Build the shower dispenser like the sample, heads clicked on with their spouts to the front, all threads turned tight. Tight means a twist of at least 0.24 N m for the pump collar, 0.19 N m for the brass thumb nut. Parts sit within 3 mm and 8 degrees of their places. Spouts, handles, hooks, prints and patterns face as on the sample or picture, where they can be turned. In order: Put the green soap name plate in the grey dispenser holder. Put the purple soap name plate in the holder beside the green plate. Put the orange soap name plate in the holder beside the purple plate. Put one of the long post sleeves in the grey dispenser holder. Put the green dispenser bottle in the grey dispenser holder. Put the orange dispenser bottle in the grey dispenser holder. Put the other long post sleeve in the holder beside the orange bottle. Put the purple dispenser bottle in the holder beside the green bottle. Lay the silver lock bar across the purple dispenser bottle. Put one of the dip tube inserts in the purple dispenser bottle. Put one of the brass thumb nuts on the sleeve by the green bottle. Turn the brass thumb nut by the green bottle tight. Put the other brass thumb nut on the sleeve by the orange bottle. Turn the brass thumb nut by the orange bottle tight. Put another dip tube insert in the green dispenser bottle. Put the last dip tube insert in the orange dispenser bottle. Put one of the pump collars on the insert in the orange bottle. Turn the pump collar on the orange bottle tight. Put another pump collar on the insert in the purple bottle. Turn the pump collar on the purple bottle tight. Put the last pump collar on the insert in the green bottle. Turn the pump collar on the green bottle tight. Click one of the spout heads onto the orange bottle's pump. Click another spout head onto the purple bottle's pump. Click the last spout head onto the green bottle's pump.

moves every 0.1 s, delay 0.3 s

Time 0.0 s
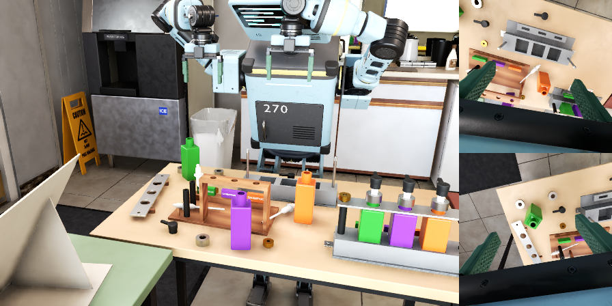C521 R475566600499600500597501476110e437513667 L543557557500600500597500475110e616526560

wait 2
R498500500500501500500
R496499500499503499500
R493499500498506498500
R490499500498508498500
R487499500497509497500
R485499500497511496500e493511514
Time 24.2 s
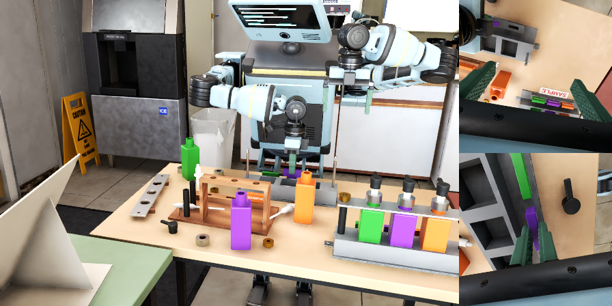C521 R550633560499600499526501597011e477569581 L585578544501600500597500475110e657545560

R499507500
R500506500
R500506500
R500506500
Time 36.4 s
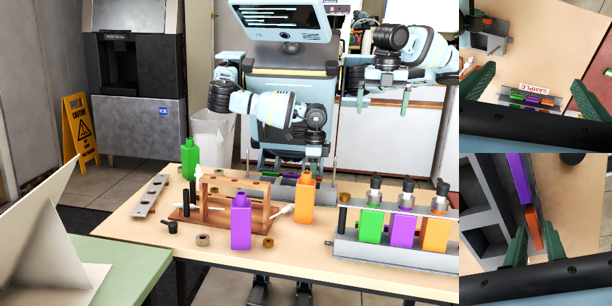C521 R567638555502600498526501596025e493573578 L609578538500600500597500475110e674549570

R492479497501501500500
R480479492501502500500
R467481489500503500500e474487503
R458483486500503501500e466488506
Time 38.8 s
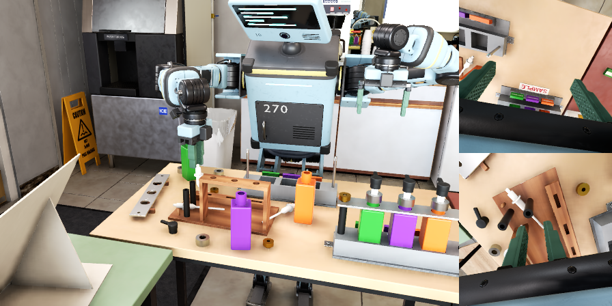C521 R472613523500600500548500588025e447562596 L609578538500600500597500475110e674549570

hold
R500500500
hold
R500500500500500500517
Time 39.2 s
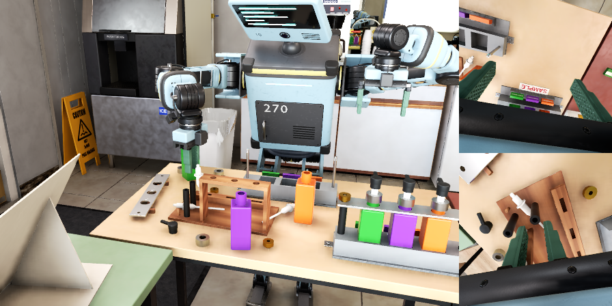C521 R471615523500600500549500587025e447563596 L609578538500600500597500475110e674549570

hold
hold
hold
R500501500
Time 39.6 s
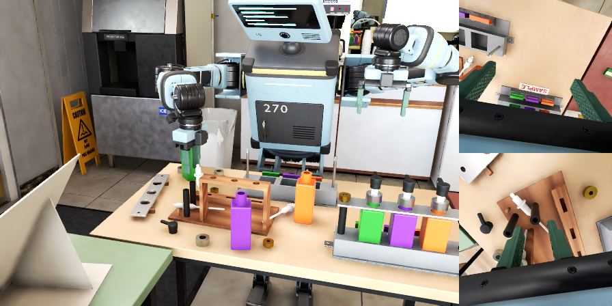C521 R471615523500600500549500587042e447563596 L609578538500600500597500475110e674549570

R500505499
R500511499
R500520499
R500526499
R500525500500499500500
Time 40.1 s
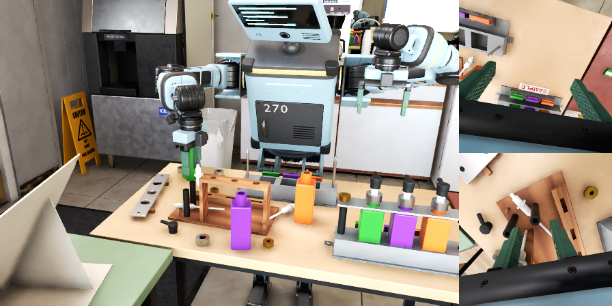C521 R471617522499600500549500587042e447564595 L609578538500600500597500475110e674549571

R500520500
R500514500
R500510500
R500505500
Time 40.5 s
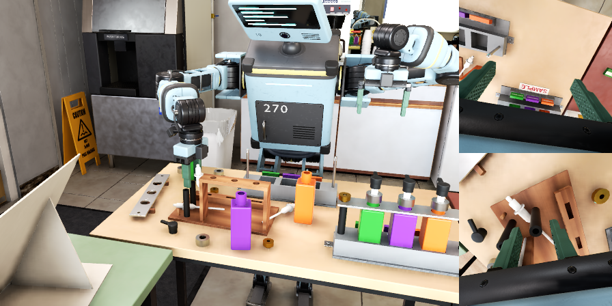C521 R471627522499600500548500588042e447569595 L609578538500600500597500475110e674549570

hold
hold
R500500500500500500460
R500500500500500500460
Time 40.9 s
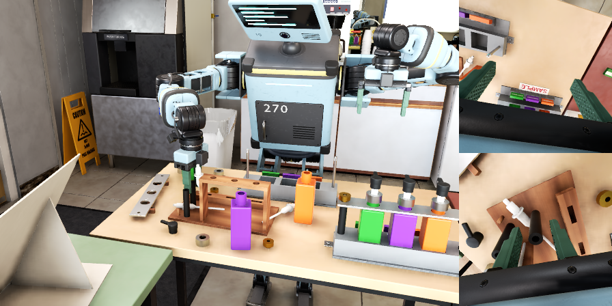C521 R471630522499600500548500588042e447571595 L609578538500600500597500475110e674549571

R500500500500500500464
hold
hold
hold
hold
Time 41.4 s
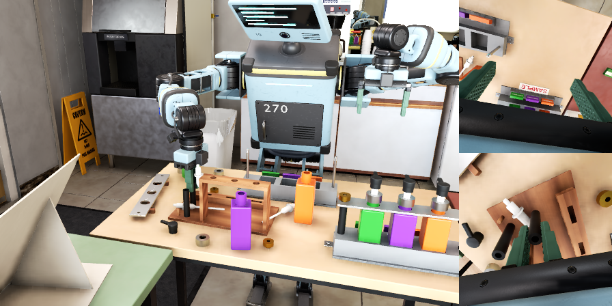C521 R471630522499600500548500588017e447571595 L609578538500600500597500475110e674549570

hold
R500495500
R500489500
R500481500
R502475501e499484502
R508470506
R515468511500501500500
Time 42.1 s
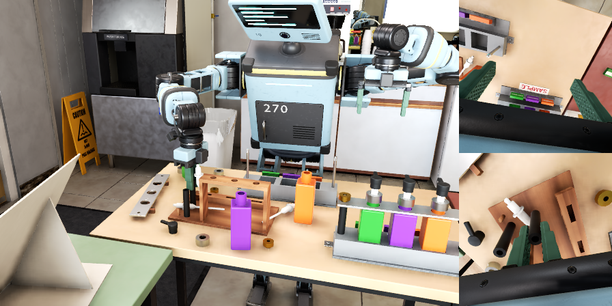C521 R471627522499600500548500588017e447569595 L609578538500600500597500475110e674549570

R524469517
R529469522
R532470524
R533471524
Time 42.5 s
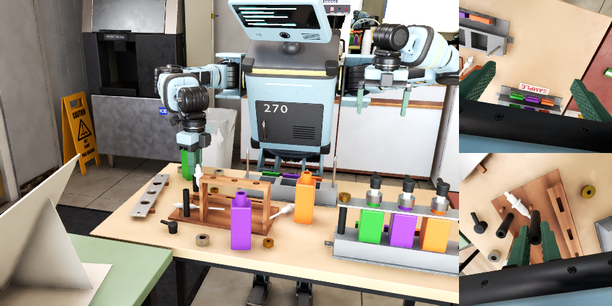C521 R475614526499600499549501587017e446562597 L609578538500600500597500475110e674549570

R535473525e503483501 Le500500500
R535474526e504482501
R535476525501501500500e506483500
R534478525
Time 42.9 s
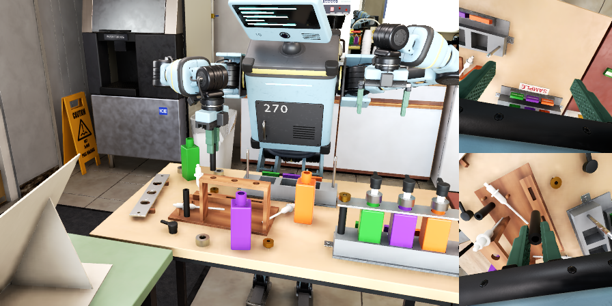C521 R489601536499600499549501587017e445555598 L609578538500600500597500475110e674549570

R532482523
R529487520
R521497516500501499500
R515505511
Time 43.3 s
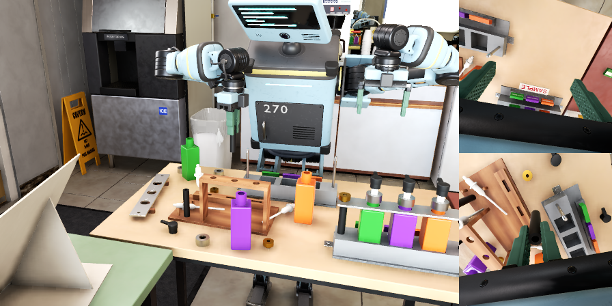C521 R504591547499600500550501587017e449549597 L609578538500600500597500475110e674549570

R508510506
R503509501
hold
R499501500
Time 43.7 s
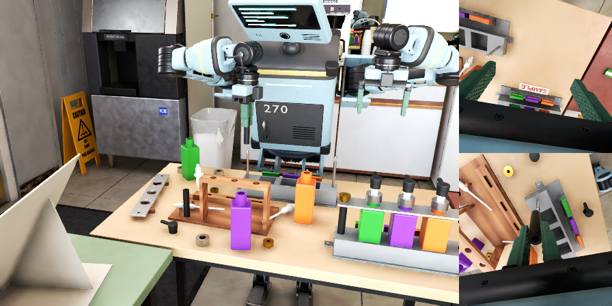C521 R513591553499600500550501586017e450549596 L609578538500600500597500475110e674549570

hold
hold
R499504500
R499507500
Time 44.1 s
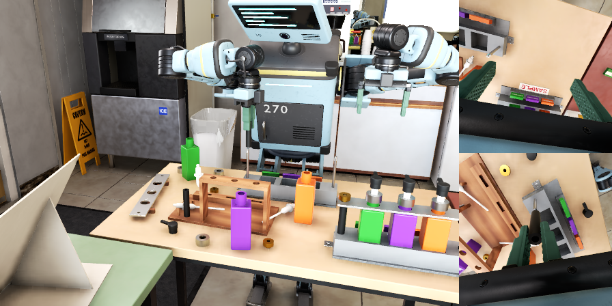C521 R513593553500600500550501586017e450549596 L609578538500600500597500475110e674549570

R499510500
R500511500
R500510500
R500508500
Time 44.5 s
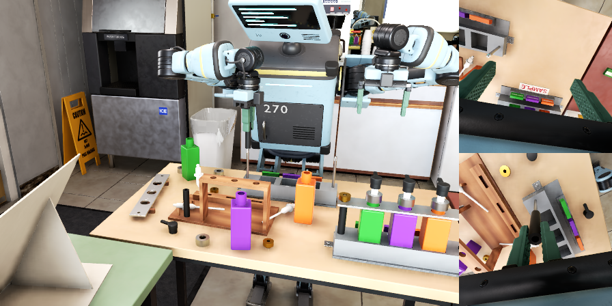C521 R512595553500600500550501586017e450551596 L609578538500600500597500475110e674549570

R500507500
R500506500
hold
hold
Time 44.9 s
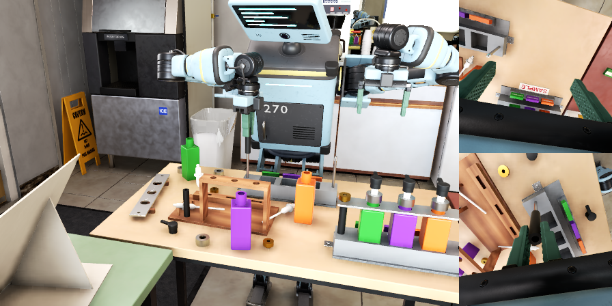C521 R512599553500600500550501586017e449553596 L609578538500600500597500475110e674549570

hold
R500505500
R500512500e499503500
R500519500e498505500
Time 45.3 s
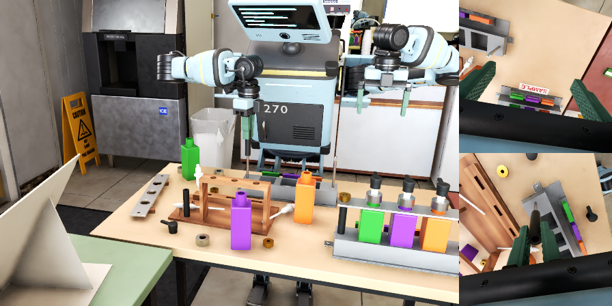C521 R512600553500600500550500586017e449553596 L609578538500600500597500475110e674549570

R500523500
R500526500
R500526500
R500524500499500500500
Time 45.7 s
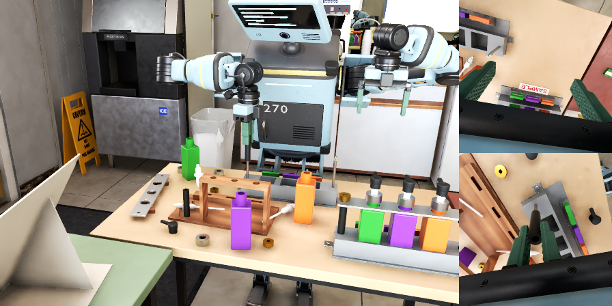C521 R512607553500600500550500586017e449556596 L609578538500600500597500475110e674549570

R500520500
R500515500
R500510500
hold
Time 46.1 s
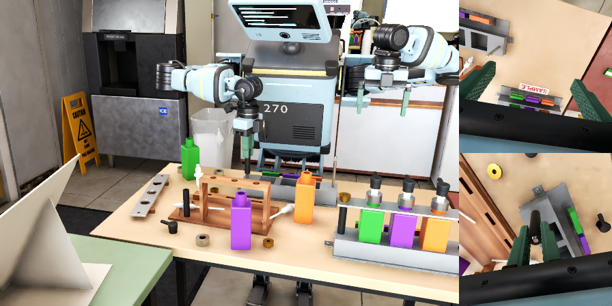C521 R512618553500600499550501587017e448562595 L609578538500600500597500475110e674549570

hold
R500501500500500500514
hold
hold
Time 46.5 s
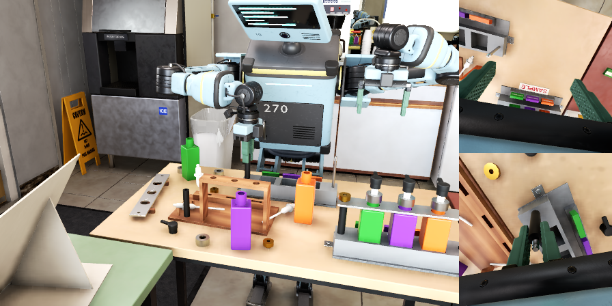C521 R512620553499600499550501587017e448563595 L609578538500600500597500475110e674549570

hold
hold
hold
hold
R500495500500500500540
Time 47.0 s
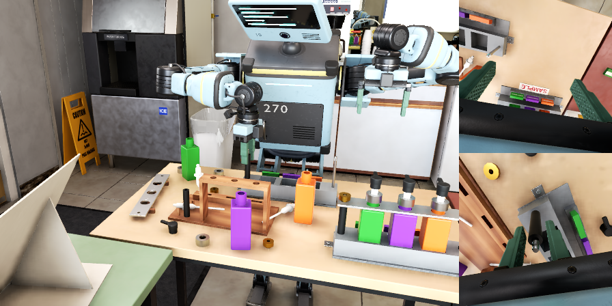C521 R512620553499600499550501587031e448563595 L609578538500600500597500475110e674549570

R500488500500500500540
R500479500500500500538
R499472500e502483501
R498470501500502500500
R494472504501504500500
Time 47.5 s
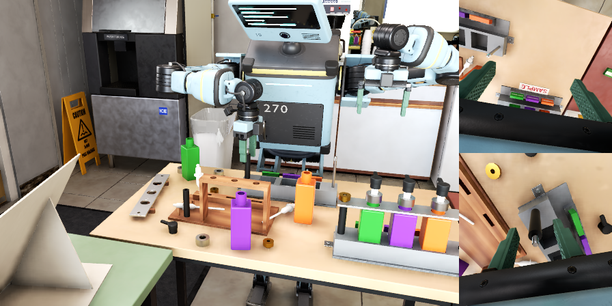C521 R512615553499600499550501587065e448561595 L609578538500600500597500475110e674549570

R482477511501507500500
R470482518500509500500
R461488524500510500500e468494532
R456492526500511500500
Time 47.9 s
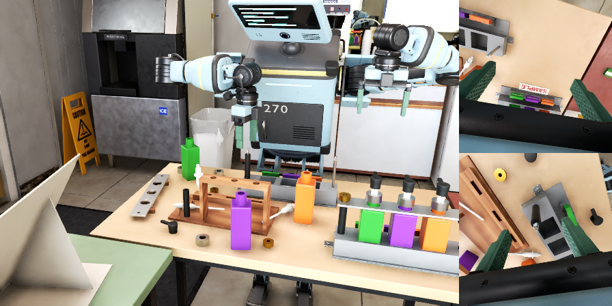C521 R509603555499600499555501583074e445554598 L609578538500600500597500475110e674549570

R455495527500512500500
R455497526501511500500
R455499526501511500500
R455501526500511500500e476504546
